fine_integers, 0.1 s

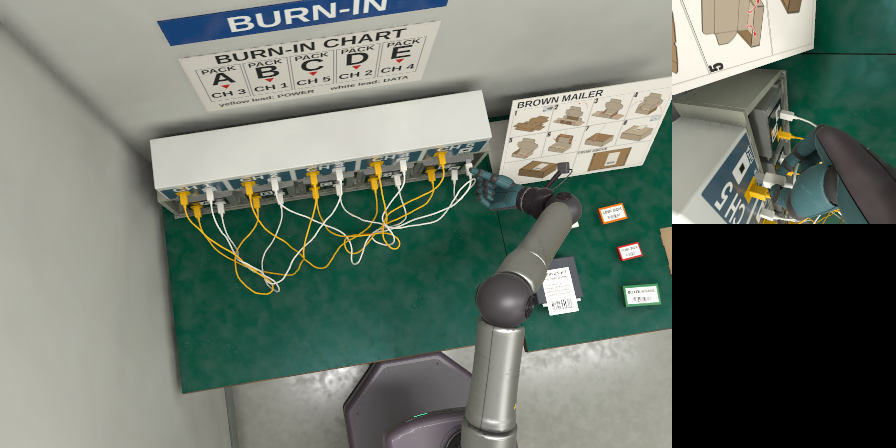R 695 -153 197, 65 76 -2, 0 -2 -100, 2, tips 15 35 124, 16 58 125, 7 45 63, -10 43 56, -22 41 51. Base. Camera 363 250 1581, 18 -3 -98, -16 -99 0
69484,-15328,19726,-15241,5484,-5547,193,1452,3470,12429,1579,5794,12548,657,4531,6311,-995,4320,5586,-2159,4126,5103,0,0,0

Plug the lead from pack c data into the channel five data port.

70492,-15346,19475,-15055,5457,-5473,12,1692,5205,11822,1880,4087,11862,653,4533,6304,-1026,4260,5600,-2113,4107,5158,-2,14,0
